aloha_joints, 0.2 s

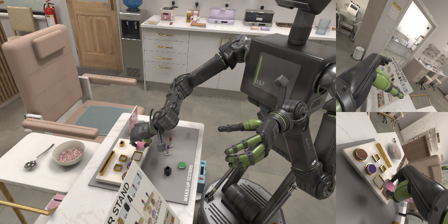R joints 52 23 -59 81 9 -105 64, 559 -233 91, -17 -34 -93, 84 -54 5, 14, tips 15 26 124, 15 67 125, 7 44 65, -10 42 58, -21 41 53. L joints 24 14 -17 140 -10 -81 95, 506 152 379, 79 -54 -29, -60 -78 -17, 96, tips 15 12 123, 21 -106 124, 4 -106 125, -13 -107 122, -28 -104 102. Torso joints 451. Base. Camera 860 415 738, -47 -69 -56, -84 55 2
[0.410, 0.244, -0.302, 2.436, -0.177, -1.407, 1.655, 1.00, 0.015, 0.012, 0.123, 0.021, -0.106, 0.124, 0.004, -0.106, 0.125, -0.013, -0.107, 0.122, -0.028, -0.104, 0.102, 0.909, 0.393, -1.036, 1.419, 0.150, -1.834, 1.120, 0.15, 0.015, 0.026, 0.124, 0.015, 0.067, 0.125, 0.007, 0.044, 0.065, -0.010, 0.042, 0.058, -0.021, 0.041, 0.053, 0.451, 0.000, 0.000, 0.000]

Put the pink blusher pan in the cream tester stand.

[0.411, 0.244, -0.302, 2.437, -0.176, -1.407, 1.655, 1.00, 0.015, 0.012, 0.123, 0.021, -0.106, 0.124, 0.004, -0.106, 0.125, -0.013, -0.107, 0.122, -0.028, -0.104, 0.102, 0.943, 0.314, -1.010, 1.261, 0.123, -1.870, 1.187, 0.00, 0.016, 0.038, 0.122, 0.017, 0.055, 0.123, 0.007, 0.044, 0.063, -0.011, 0.043, 0.056, -0.021, 0.042, 0.051, 0.451, 0.000, 0.000, 0.000]
